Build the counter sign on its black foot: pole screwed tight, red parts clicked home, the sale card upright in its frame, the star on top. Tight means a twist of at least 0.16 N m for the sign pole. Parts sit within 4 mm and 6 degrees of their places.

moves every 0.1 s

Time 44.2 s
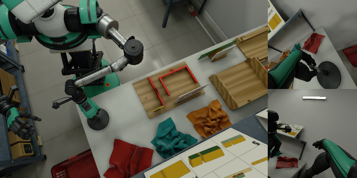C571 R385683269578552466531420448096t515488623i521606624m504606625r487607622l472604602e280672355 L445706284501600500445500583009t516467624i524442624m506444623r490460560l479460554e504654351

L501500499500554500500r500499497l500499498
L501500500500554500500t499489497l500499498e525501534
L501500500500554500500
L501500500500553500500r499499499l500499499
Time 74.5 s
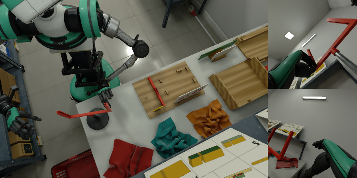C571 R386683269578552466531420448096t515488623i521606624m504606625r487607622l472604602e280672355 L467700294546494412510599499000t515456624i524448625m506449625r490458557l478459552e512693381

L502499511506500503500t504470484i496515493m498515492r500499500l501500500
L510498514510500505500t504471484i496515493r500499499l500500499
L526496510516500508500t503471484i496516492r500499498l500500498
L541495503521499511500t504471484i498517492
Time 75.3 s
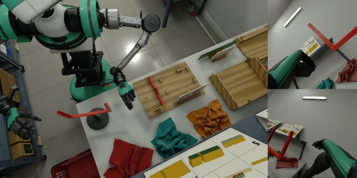C571 R386683269578552466531420448096t515488623i521606624m504606625r487607622l472604602e280672355 L499699292540550423485586548000t515452622i521447626m506451624r490457556l478459551e525664401

L569492480520499511500i500519491l500499500
L570492482520499511500i497517492
L571492484520499511500
L569491487520500511500
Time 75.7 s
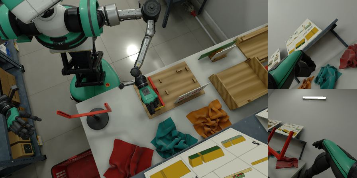C571 R386683269578552466531420448096t515488623i521606624m504606625r487607622l472604602e280672355 L528698286531575442472565570000t515452622i520446626m506451624r490457556l478458551e524652410

L562492492518500510500t503485492i501512495m499505496r500501502l500501501
L554492496515500509500t501507500i503496499m500489501r500503504l501502505e500500498
L549494499514499508500t500521502i502485500m501483501r500501506e501506492
L547494503515499508500t500523503i501485500m500485501r500501504l500501504
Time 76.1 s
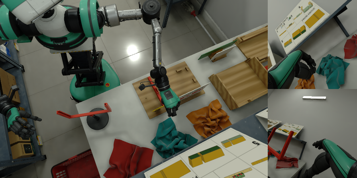C571 R386683269578552466531420448096t515488623i521606624m504606625r487607622l472604602e280672355 L547696285522588459465547581000t516457622i523442625m506443624r490459560l479460555e524651409

L546495507516500508500t499520502i501487500m500486501r500500503
L546497511516500509500r500500502l500500502
L551496519517500510500r500500502
L555498529518500510500t500502500r500500502l500500502
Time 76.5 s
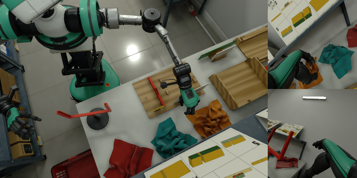C571 R386683269578552466531420448096t515488623i521606624m504606625r487607622l472604602e280672355 L567694290510598481460522589032t515476624i524429625m506429625r490459563l478460557e525658401

L550501540515501509500r500500502
L543503547511500506500
L534504549r500501502l501501501
L525506545
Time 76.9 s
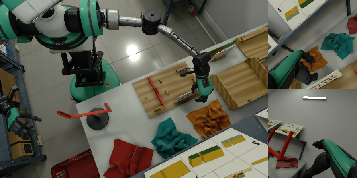C571 R386683269578552466531420448096t515488623i521606624m504606625r487607622l472604602e280672355 L586696311500600496459504591033t515477624i524429625m506429625r490460566l478461559e525659398

L516507535501500499500
L508506522
L503503509
L501501502
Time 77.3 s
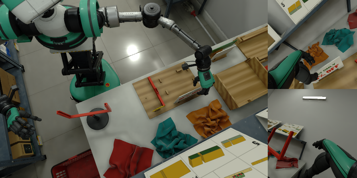C571 R386683269578552466531420448096t515488623i521606624m504606625r487607622l472604602e280672355 L590698319501600497459503591033t515477624i524429625m506429625r490460566l479461559e525654405

L500500500
hold
L500500501
L500504501
L500509501t500497500i500503500m500503500
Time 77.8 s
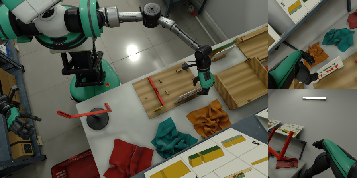C571 R386683269578552466531420448096t515488623i521606624m504606625r487607622l472604602e280672355 L590698319501600497459503591033t515477624i524429625m506429625r490460566l479461559e525654405

L499516502499499500500t500495500i500505500m500505500
L500520502m500505500
L500520502t500496500i500505500m500505500
L500518501t500496500i500505500m500505500
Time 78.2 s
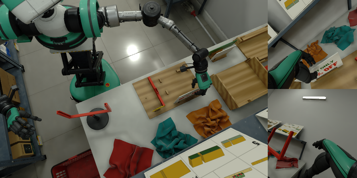C571 R386683269578552466531420448096t515488623i521606624m504606625r487607622l472604602e280672355 L590706320501600496458504591023t515473624i524434625m506434625r490460566l479461559e525653406

L500514501i500505500m500505500
L500508500t500496500i500505500m500505500
L500504500t500496500i500505500m500505500
Lt500496500i500505500m500505500
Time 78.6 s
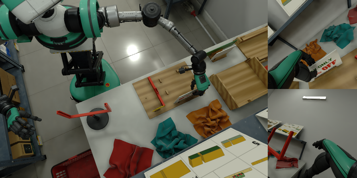C571 R386683269578552466531420448096t515488623i521606624m504606625r487607622l472604602e280672355 L590711320501600496458504591012t515468624i524441626m506441625r490460566l479461559e525654406

Lt500496500i500505500m500505500
Lt500496500i500505500m500505500
Lt500496500i500506500m500505500
Lt500496500m500504500
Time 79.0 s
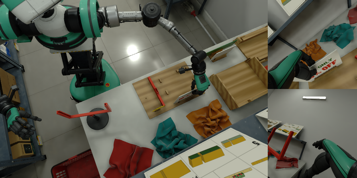C571 R386683269578552466531420448096t515488623i521606624m504606625r487607622l472604602e280672355 L590711320501600496458504591002t515464624i524446626m506447626r490460566l479461559e525654406

hold
Lt500496499i499502499m500502499r500500499
Lt501491497i499504498m500503497r500500497l500500498
L500499500t501489496i499505498m499504497l501500497
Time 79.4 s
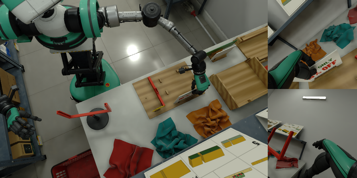C571 R386683269578552466531420448096t515488623i521606624m504606625r487607622l472604602e280672355 L590711320501600496458504591000t515462624i524448626m507448625r490460565l479461558e525654406

L499496500t501489496i499506498m499506497r500500497
L499491501r500500497l501499497
L500484501r500500497
L500480501t501490497m500505498r500500497l500500498
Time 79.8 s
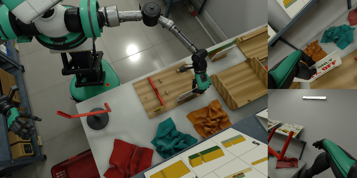C571 R386683269578552466531420448096t515488623i521606624m504606625r487607622l472604602e280672355 L590706320501600496458504591000t515462624i524449626m506449625r491460561l479460555e525653407

L500480501r500500497l500500498
L499483501
L499490501r500499497l500499498
hold
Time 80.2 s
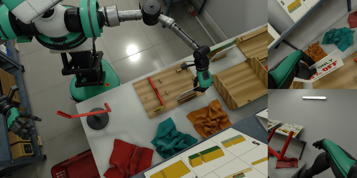C571 R386683269578552466531420448096t515488623i521606624m504606625r487607622l472604602e280672355 L589701320501600496458504591000t515462624i524449626m506448625r491460559l479460553e525651407

hold
Lr499499499l500499499
hold
L500499499t501491497i498505498r499499499l500499499
L498495497500501500500t501492497i498504498m500504498r500498499
L494491493500502500500t501494498i499503499m500503499r500499500
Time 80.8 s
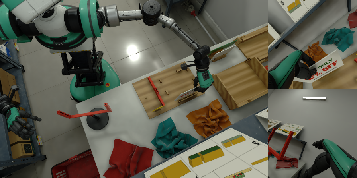C571 R386683269578552466531420448096t515488623i521606624m504606625r487607622l472604602e280672355 L589700320501600496459504591000t515462624i524449626m506448625r490458556l478458551e525652407

L488484486500504500500r500500501l500501501
L482479479500505501500t500495499r500501503l500501502
L476472472499506501500i499503499l501501503
L469469467499506501500t500496499m499502499r500500503
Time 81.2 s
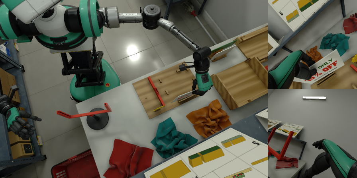C571 R386683269578552466531420448096t515488623i521606624m504606625r487607622l472604602e280672355 L584693313500600496464504593000t515463624i524449626m507448626r490458558l478459553e525656403

L464467465500506500500i499502499r500500502l501501502e499512476
L460467466500506500500
L457466467500505501500m500502499r500500501
L455469469500505501500l500500501
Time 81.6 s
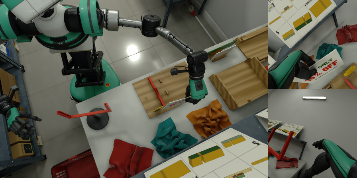C571 R386683269578552466531420448096t515488623i521606624m504606625r487607622l472604602e280671355 L566678297499600495473504596000t515463624i524448626m506448626r490459561l479460555e524660392

L453468471500505501500r500500501
L451468474500504501500
L449469476500503501500
L448470478500503500500
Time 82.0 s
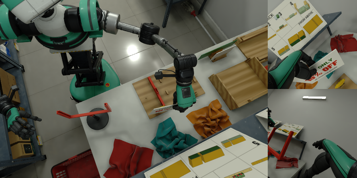C571 R386683269578552466531420448096t515488623i521606624m504606625r487607622l472604602e280672355 L546665286497600495478504598000t515463624i524448626m506448626r490459562l479460556e521661381

L447470481
L446470483499502500500
L445471486e490491477
L444472489e489489477
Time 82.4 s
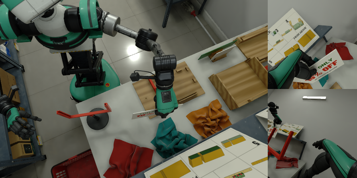C571 R386683269578552466531420448096t515488623i521606624m504606625r487607622l472604602e280672355 L523652278498600494481505598000t515463624i524448626m506448626r490459562l479460556e517658370

L443473492
L442474493
L442474495
L442475498
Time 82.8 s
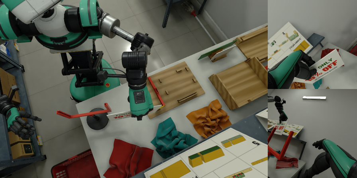C571 R386683269578552466531420448096t515488623i521606624m504606625r487607622l472604602e280672355 L499641275498600494481505598000t515463624i524448626m506448626r490459562l479460556e511654360

L441476501
L440477504500500501500e480481479
L439479506e484475487
L439482508e488467495
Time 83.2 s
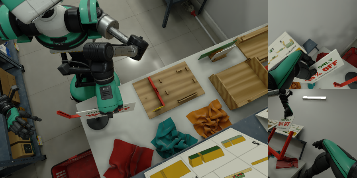C571 R386683269578552466531420448096t515488623i521606624m504606625r487607622l472604602e280672355 L474632277497600495481505598000t515463624i524448626m506448626r490459562l479460556e503647352

Re500498500 L441486511e489467499
L445489513e488470499
L455496512e491479500
L465498509e491483499
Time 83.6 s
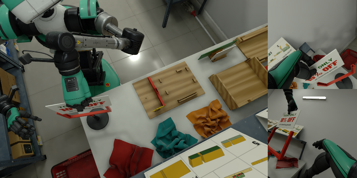C571 R386683269578552466531420448096t515488623i521606624m504606625r487607622l472604602e280671355 L451628281498600495481505598000t515463624i524448626m506448626r490459562l479460556e499634351

L477501506e495488501
L486503504e498495501
Le500498501
L499500501
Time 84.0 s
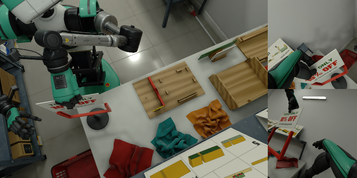C571 R386683269578552466531420448096t515488623i521606624m504606625r487607622l472604602e280671355 L445629283497600495481505598000t515463624i524448626m506448626r490459562l479460556e497631352

hold
hold
L500501501499502499500
L500503501499503498500
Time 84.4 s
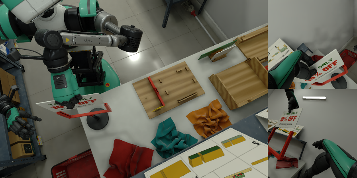C571 R386683269578552466531420448096t515488623i521606624m504606625r487607622l472604602e280671355 L445629283498600494482505598000t515463624i524448626m506448626r490459562l479460556e498631352

L500504501499502498500
L500505500500501499500
L500506500
L500506500
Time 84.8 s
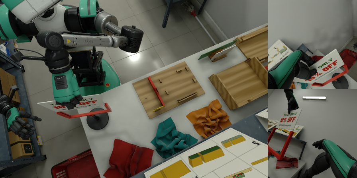C571 R386683269578552466531420448096t515488623i521606624m504606625r487607622l472604602e280671355 L445630283499600494484506599000t515463624i524448626m506448626r490459562l479460556e499633352

L502505501
L504503501
L504502501
L501503501
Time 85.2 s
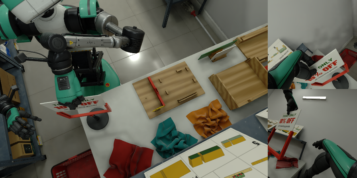C571 R386683269578552466531420448096t515488623i521606624m504606625r487607622l472604602e280671355 L446633284499600494484506599000t515463624i524448626m506448626r490459562l479460556e500634353

L500505500
L499505500
L500504500
hold
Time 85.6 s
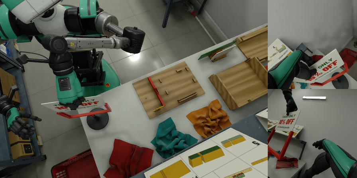C571 R386683269578552466531420448096t515488623i521606624m504606625r487607622l472604602e280671355 L446635284499600494484506599000t515463624i524448626m506448626r490459562l479460556e500635353

hold
hold
L499501500500500499500
L498504500
L496509500500500498500
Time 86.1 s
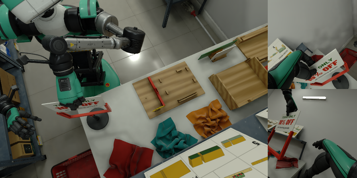C571 R386683269578552466531420448096t515488623i521606624m504606625r487607622l472604602e280671355 L445635284500600494484506599000t515463624i524448626m506448626r490459562l479460556e500635353

L496515499501500497500
L497521499501500497500
L498527500
L499532500500500499500
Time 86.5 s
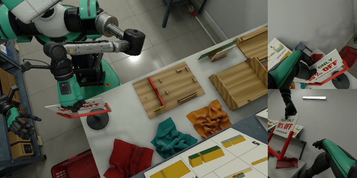C571 R386683269578552466531420448096t515488623i521606624m504606625r487607622l472604602e280671355 L444644283503600495484506599000t515463624i524448626m506448626r490459562l479460556e501638352

L500534500e509512505
L500534500
L500533501
L500527501
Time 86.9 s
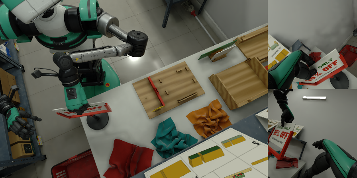C571 R386683269578552466531420448096t515488623i521606624m504606625r487607622l472604602e280671355 L444658283504600495484506599000t515463624i524448626m506448626r490459562l479460556e505644354

L500521500
L500513500
L500507500
hold
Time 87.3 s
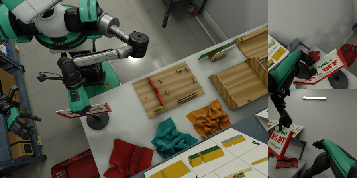C571 R386683269578552466531420448096t515488623i521606624m504606625r487607622l472604602e280671355 L444665283504600495484506599000t515463624i524448626m506448626r490459562l479460556e506647355

hold
L500499500t500497499i500501500
L500497500t500499500m500501500
L500494500t500501500i500499500m500499500
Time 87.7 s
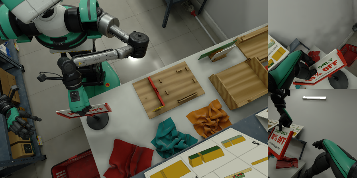C571 R386683269578552466531420448096t515488623i521606624m504606625r487607622l472604602e280671355 L444664283504600495484506599001t515464625i524448626m506448626r490459562l479460556e506647355

L501489501t500501500m500498500
L504481503t500502500i500497500m500498500
L510474505t500502500i500497500m500497500
L522471511500503500500t500505500i500493500m500493500r500500501l500500501
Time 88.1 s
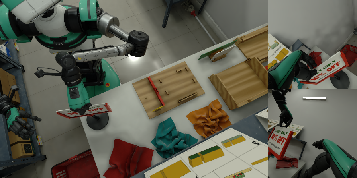C571 R386683269578552466531420448096t515488623i521606624m504606625r487607622l472604602e280671355 L447656285504600495485506599006t515466625i524445626m506445626r490459562l479460556e506645355

L534473517500506500500t500510500i500488500m500487500r500500502l500500502e519496525
L548480523500511500500i500488500r500501503l500501502e528502540
L556490527501516501500t500499500i500498500m500499500r500501503l500501502
L561501529501520501500t500501500i500498500m500498500
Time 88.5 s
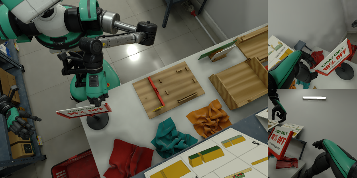C571 R386683269578552466531420448096t515488623i521606624m504606625r487607622l472604602e280671355 L467649294502600494503505600022t515472625i524436626m506436626r490460565l478461558e516646370

L561510530501522500500t500505500i500493500m500493500l501500501
L561517529501522500500t500510500i500489500m500489500r500500501
L559523528501521500500
L558529527502519500500l500500501
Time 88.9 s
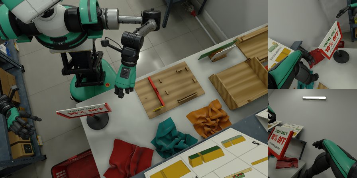C571 R386683269578552466531420448096t515488623i521606624m504606625r487607622l472604602e280671355 L492657306500600495533505594040t515481625i524426626m506426626r490460566l479461559e525652396

L556534527502519500500
L553540525501519500500
L551544524501518500500e497503532
L548549522501518500500e497504522
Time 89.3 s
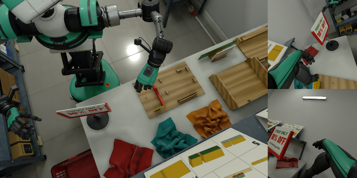C571 R386683269578552466531420448096t515488623i521606624m504606625r487607622l472604602e280671355 L511672315498600496554504584041t515481625i524425626m506425626r490460566l479461560e524654414

L545553521501518499500e498504513
L541557519501518499500
L537560517501519499500
L531562514501519499500
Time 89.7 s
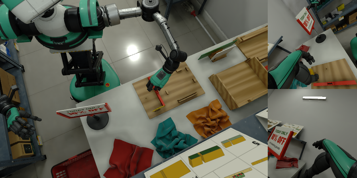C571 R386683269578552466531420448096t515488623i521606624m504606625r487607622l472604602e280671355 L531698324498600498576503565041t515481625i524425626m506425626r490460566l479461560e523655417

L526562512501518499500
L519558509501517499500
L513551506501515499500
L507538503500512499500
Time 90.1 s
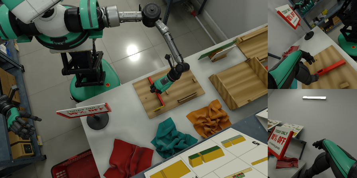C571 R386683269578552466531420448096t515488623i521606624m504606625r487607622l472604602e280671355 L538721328498600500589502546041t515481625i524425626m506425626r490460566l479461560e525657409

L504524502500508499500
L502511501
L500503500
hold
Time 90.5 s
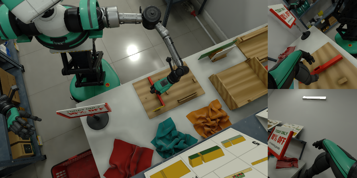C571 R386683269578552466531420448096t515488623i521606624m504606625r487607622l472604602e280671355 L538726328498600500591502542041t515481625i524425626m506425626r490460566l479461560e525658406

hold
L500505500
L500511500500500501500t500495500i500504500m500504500
L500518501t500493500i500506500m500507500
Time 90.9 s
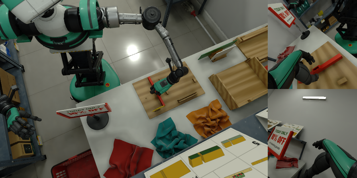C571 R386683269578552466531420448096t515488623i521606624m504606625r487607622l472604602e280671355 L538729328498600500591502542037t515479625i524427626m506427626r490460566l479461560e525658405

L500522501499500501500t500493500i500506500
L500519500t500494499i500507499m500507499
L500513500t500495499i500507499m500507499
L500507500t500495500i500506500m500506500
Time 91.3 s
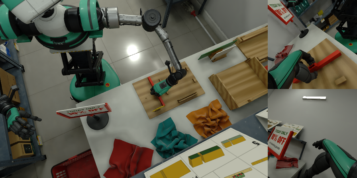C571 R386683269578552466531420448096t515488623i521606624m504606625r487607622l472604602e280671355 L538736328497600499591503542021t515472624i524436625m506436625r490460566l479461560e525660403

Li500504500m500505500
Lt500497500i500504500m500505500
Lt500495500i500505500m500506500
Lt500495500m500506500
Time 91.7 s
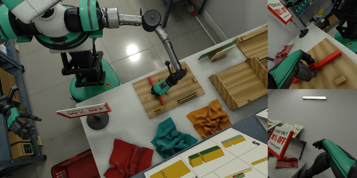C571 R386683269578552466531420448096t515488623i521606624m504606625r487607622l472604602e280671355 L538737328497600499591503542013t515469624i524440625m506441626r490460566l479461560e525660403

Lt500501500i500505500m500501499
Lt500498500i500502500m500503499
Lt500493498i499502499m500504498r500500499l500500499
Lt501487496i499502498m500506498r500500497l500500498
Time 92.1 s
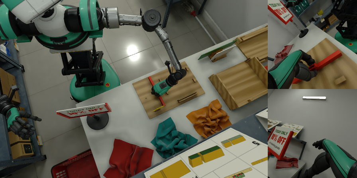C571 R386683269578552466531420448096t515488623i521606624m504606625r487607622l472604602e280671355 L539737328497600499591503542011t515468625i524442625m507443626r490460566l479461559e525660403

L500499500t501485495i499504498m499507497l501500497
L499497500i499505498r500500497
L499493500t501488497r500500497l501499497
L500487500i499506498r500500497
